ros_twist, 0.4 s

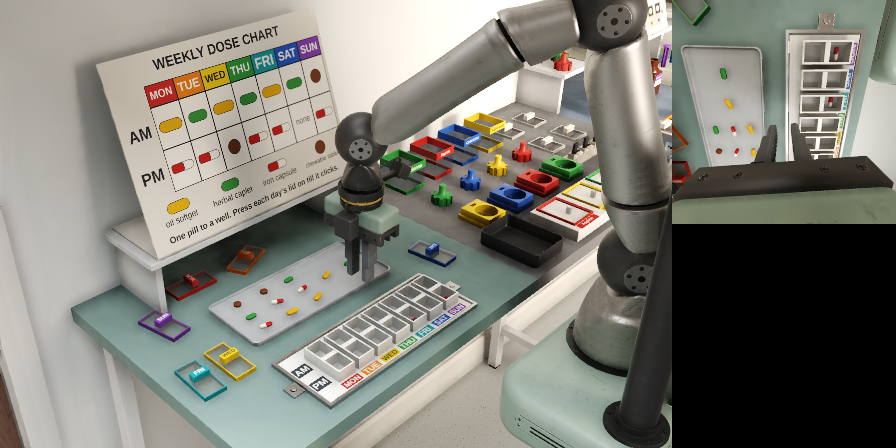R 355 272 929, 0 0 -100, -100 -9 0, 19. Base. Camera -356 1006 1616, 62 -60 -51, -70 -72 -1

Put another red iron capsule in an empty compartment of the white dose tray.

twist: {linear: {x: 0.205, y: 0.068, z: -0.027}, angular: {x: 0.01, y: 0.01, z: 0.21}}
gripper: {position: 0.019}
cmd_vel: {linear: {x: 0.000, y: 0.000}, angular: {z: 0.000}}
